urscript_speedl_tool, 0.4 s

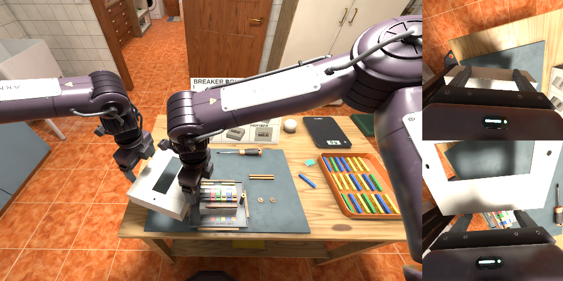R -39 483 258, 2 100 -1, 33 0 94, 95. L -218 482 320, -1 100 0, 33 0 94, 95. Base. Camera 650, 0 74 67, 100 0 0

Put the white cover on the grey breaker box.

speedl(in_tool([-0.076, -0.043, 0.001, 0.00, -0.01, 0.68]), a=5) # right
rq_move(35) # right
speedl(in_tool([-0.091, 0.076, 0.002, 0.00, 0.00, 0.68]), a=5) # left
rq_move(35) # left
set_base([0.000, 0.000, 0.000])
